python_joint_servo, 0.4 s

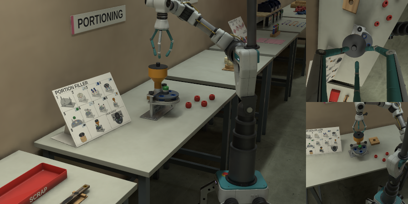R joints 131 23 -99 79 -60 101 98, 515 -19 354, 3 1 -100, -74 67 -2, 60, tips 0 -36 199, 32 18 199, -31 18 199. Torso joints 297. Base. Camera 655 2280 900, -4 -94 -34, -100 4 0
arm.servo_j([2.288, 0.408, -1.730, 1.378, -1.045, 1.756, 1.711])
arm.gripper.move(0.060)
arm.move_thumb(0.000, -0.036, 0.199)
arm.move_index(0.032, 0.018, 0.199)
arm.move_middle(-0.031, 0.018, 0.199)
torso.move(0.297)
base.move(0.000, 0.000, 0.000)

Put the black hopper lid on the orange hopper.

arm.servo_j([2.326, 0.368, -1.695, 1.411, -0.974, 1.790, 1.804])
